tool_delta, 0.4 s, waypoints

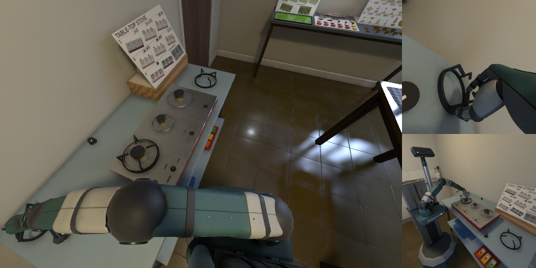R -594 608 32, -38 88 28, -89 -27 -37, 24, tips 15 19 125, 15 74 125, 7 44 74. Base. Camera 658, 0 84 54, 100 0 0

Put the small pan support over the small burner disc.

R498500496500500500480t501514498i501488498m500500496 B500500500
